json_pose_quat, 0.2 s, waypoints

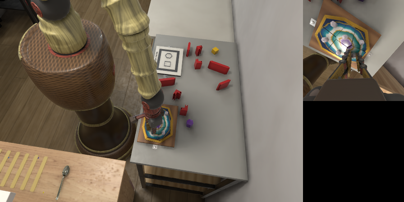R 401 -301 903, 0 0 -100, 42 -91 0, 15. Base. Camera 398 -677 1792, 0 51 -86, 100 1 0
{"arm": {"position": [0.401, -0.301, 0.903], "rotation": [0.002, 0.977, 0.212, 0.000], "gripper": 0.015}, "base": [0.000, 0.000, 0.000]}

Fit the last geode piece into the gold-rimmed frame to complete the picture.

{"arm": {"position": [0.402, -0.299, 0.899], "rotation": [0.002, 0.978, 0.211, -0.002], "gripper": 0.000}}
